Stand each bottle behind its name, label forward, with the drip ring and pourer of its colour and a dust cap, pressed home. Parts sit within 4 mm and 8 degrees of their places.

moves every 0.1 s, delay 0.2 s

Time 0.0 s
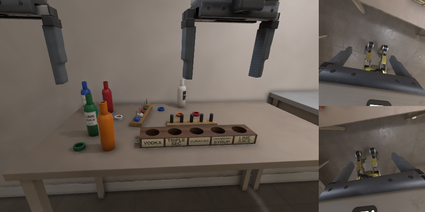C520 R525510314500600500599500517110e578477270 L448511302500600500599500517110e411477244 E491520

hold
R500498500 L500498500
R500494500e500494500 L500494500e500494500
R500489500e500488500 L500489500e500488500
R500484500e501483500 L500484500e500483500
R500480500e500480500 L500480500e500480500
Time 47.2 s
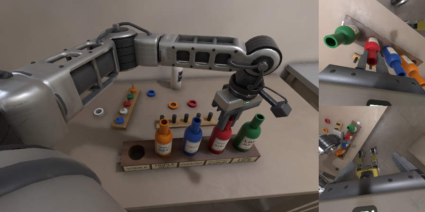C545 R580501273500600500581500442110e586467204 L547590320500600500407500464024e476539335 E536545

hold
hold
L500498500
L500486500
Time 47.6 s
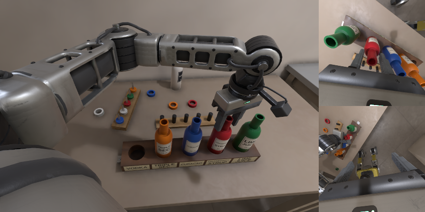C545 R580501273500600500581500442110e586467204 L547590319500600500407500464044e476539335 E536545

L500472501501501500508
L499463503
L497462508501503501500
L492469526504509502500
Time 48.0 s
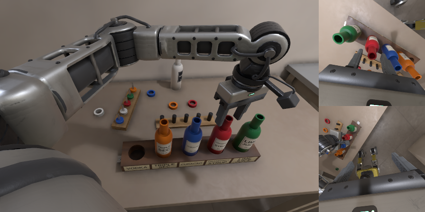C545 R580501273500600500581500442110e586467204 L547579320500600501406500465052e477534335 E536545

L488479545508516502500
L485490557510520502500
L484497562511522501500
L483500564511523500500
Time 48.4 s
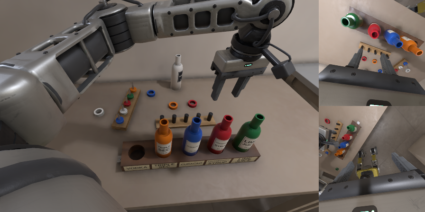C545 R580501273500600500581500442110e586467204 L542570337498599511401500485052e472527336 E536545

L483500564512523500500
L484500564512523499500
L485500563511523498500
L486501563511523496500
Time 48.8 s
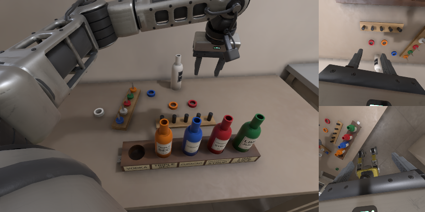C545 R580501273500600500581500442110e586467204 L534569368507596528403500523052e461527338 E536545

L486501563511524495500
L486500562511524494500
L487501561510523494500
L488505560509522493500
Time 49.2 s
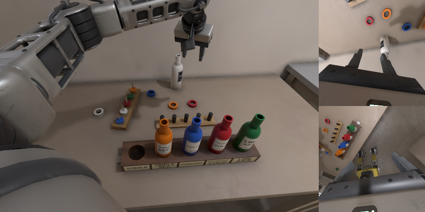C545 R580501273500600500581500442110e586467204 L528570392522590536414500552052e453529338 E536545

L489510556509521492500
L492517541507516494500
L497521523504510496500
L500514510
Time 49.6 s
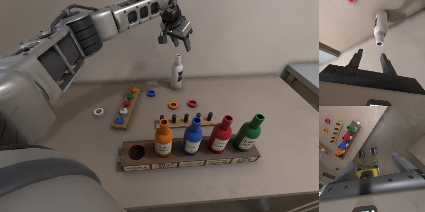C545 R580501273500600500581500442110e586467204 L522575416542583537434500575052e455534338 E536545

L501505503
hold
hold
L500512498
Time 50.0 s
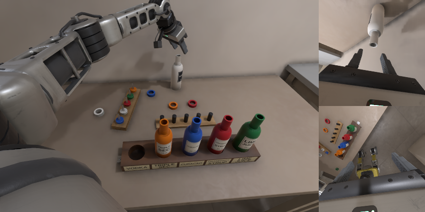C545 R580501273500600500581500442110e586467204 L522577417544582537436500577052e457536338 E536545

L499524496
L499529497
L500526499
L501518500
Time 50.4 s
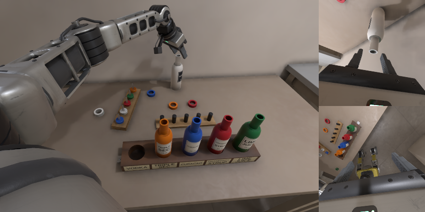C545 R580501273500600500581500442110e586467204 L522585416544582537436500577052e456539337 E536545

L501508500500500500460
L500502500500500500460
L500500500500500500460
L500500500500500500476
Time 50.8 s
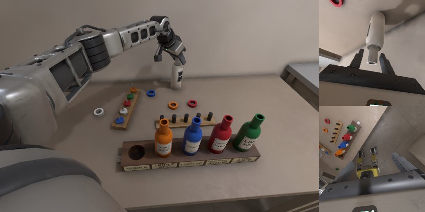C545 R580501273500600500581500442110e586467204 L522590416544582537436500577024e456542337 E536545

L500498500
L500486499
L497472496500501500500
L487464485500505499500
L475467471500510499500
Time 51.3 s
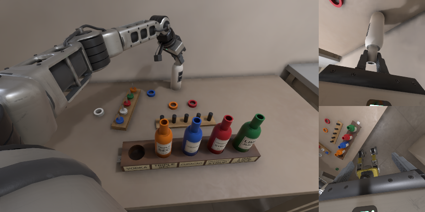C545 R580501273500600500581500442110e586467204 L522585415544582536436500577025e454539337 E536545

L465477459500514500500
L462485450500517500500e435493483
L462491444500518500500e437493477
L464492441500519500500
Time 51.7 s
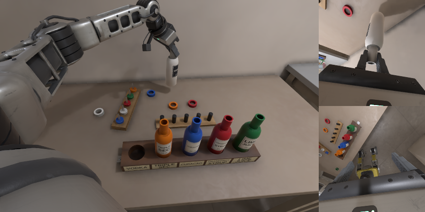C545 R580501273500600500581500442110e586467204 L511576402549582529449500586025e430536333 E536545

L467492438500519500500
L470492437500519500500
L474492436500519500500
L477493434500519500500
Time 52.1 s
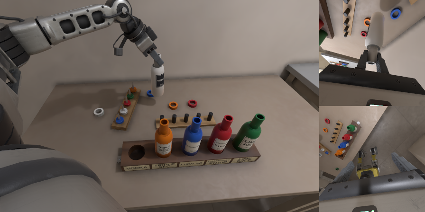C545 R580501273500600500581500442110e586467204 L496573377555582515474500596025e408533321 E536545

L480492433500519499500
L483492432499519499500
L487493431499519500500
L490495431500519500500
